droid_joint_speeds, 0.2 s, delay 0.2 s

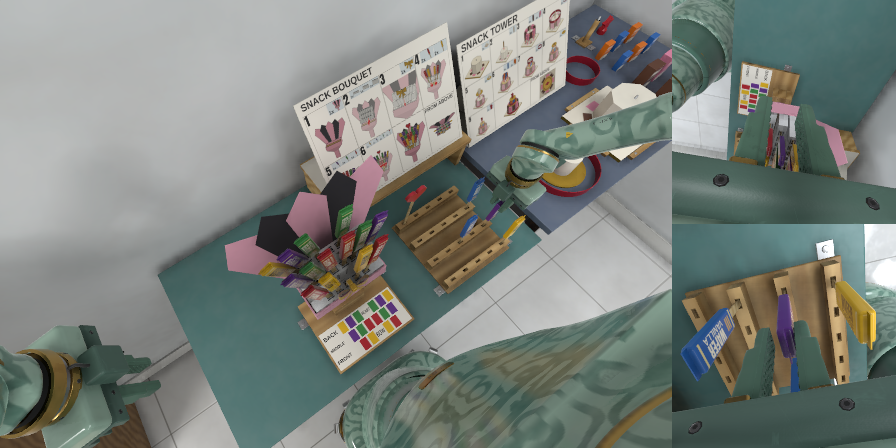R joints 64 68 -112 94 -124 52 114, 326 -427 125, 0 -1 -100, -100 1 0, 18. L joints 101 76 -97 122 131 -100 -14, 358 312 437, 1 -18 -98, 100 -1 1, 22. Torso joints 497. Base. Camera 190 105 905, 38 -21 -90, -58 -82 -5

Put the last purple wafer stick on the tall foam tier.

[0.00, 0.00, 0.00, 0.00, 0.00, 0.00, -0.01, 0.87, 0.00, 0.00, 0.00, 0.00, 0.00, 0.00, 0.00, 0.80, 0.000, 0.000, 0.000, 0.00]
